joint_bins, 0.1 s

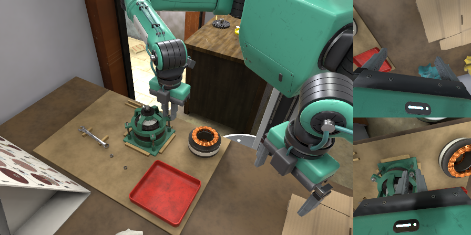R joints 94 20 -95 106 93 -86 53, 503 -3 917, 0 -1 -100, -54 84 0, 17. L joints 98 75 -83 124 101 -102 50, 441 369 1015, 0 0 -100, 0 100 0, 110. Torso joints 567. Base. Camera 754 502 1446, -35 -63 -69, -89 46 2

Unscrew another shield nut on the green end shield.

127 128 129 128 128 128 171 40 128 128 128 128 128 128 128 255 128 128 128 128
